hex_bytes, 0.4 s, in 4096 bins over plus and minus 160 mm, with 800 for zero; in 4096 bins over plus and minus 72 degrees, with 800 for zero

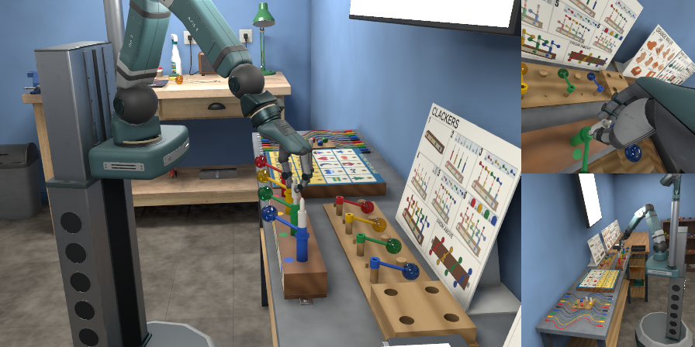R 64 371 1025, 4 100 0, 70 -3 -71, 12, tips 15 31 125, 24 57 125, 6 58 125. Base. Camera 541, -1 32 95, 100 2 0

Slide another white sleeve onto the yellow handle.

AC372F7618247F273B9477FE7887FF8058BB7FF8008BF7F3800800800
